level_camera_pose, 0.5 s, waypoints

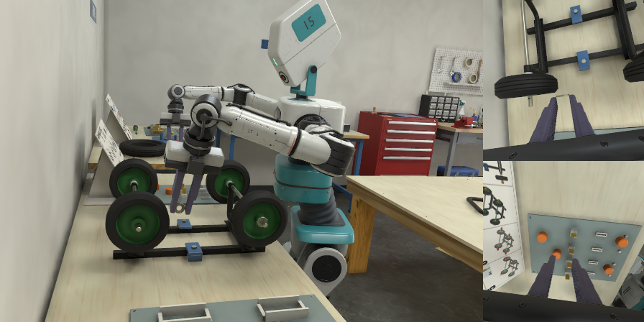R -254 377 1744, 6 95 -30, 98 1 22, 34. L -122 345 976, -21 95 25, 95 14 28, 26. Base. Camera 533, 2 22 98, 100 -8 0
R437594686506595470598501522034 L470586494479595525595514528026 B500500500

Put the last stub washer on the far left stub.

L451597474477594525595517526000
